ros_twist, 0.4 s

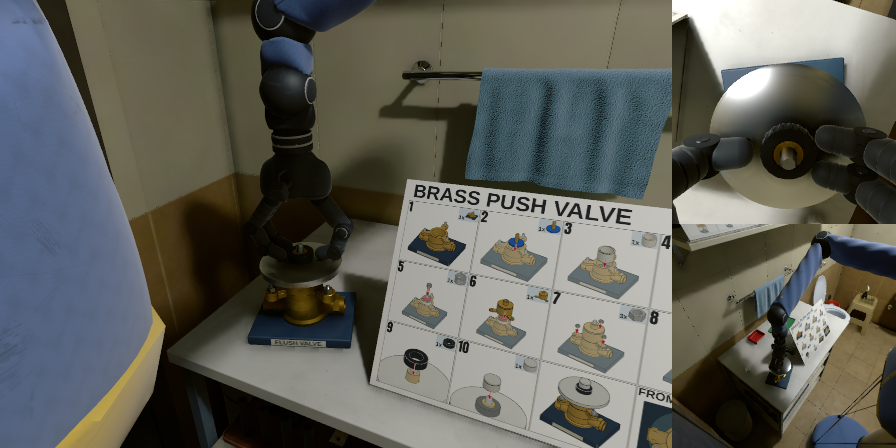R 627 18 931, 0 0 -100, -11 99 0, 45, tips 0 -35 159, 15 33 160, -15 33 160. Camera 69 -281 1276, 84 36 -42, 37 -93 -4

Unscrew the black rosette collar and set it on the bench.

twist: {linear: {x: -0.005, y: 0.002, z: 0.000}, angular: {x: -0.01, y: 0.00, z: -1.81}}
gripper: {position: 0.045}
thumb: {thumb_x: 0.000, thumb_y: 0.000, thumb_z: 0.000}
index: {index_x: 0.000, index_y: 0.000, index_z: 0.000}
middle: {middle_x: 0.000, middle_y: 0.000, middle_z: 0.000}
